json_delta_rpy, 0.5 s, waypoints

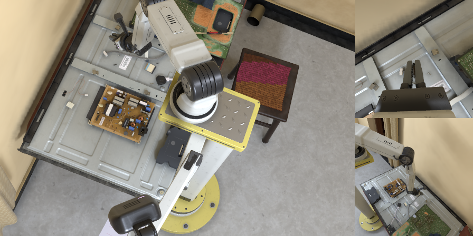R 469 -314 102, 66 -31 -68, -43 -90 -1, 5. Camera 136 647 1963, 0 -37 -93, -93 -34 14

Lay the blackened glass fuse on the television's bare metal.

{"arm": {"position": {"x": 13.1, "y": -31.9, "z": -52.9}, "rotation": {"roll": -0.4, "pitch": -0.1, "yaw": -0.5}, "grip": 0.07}}
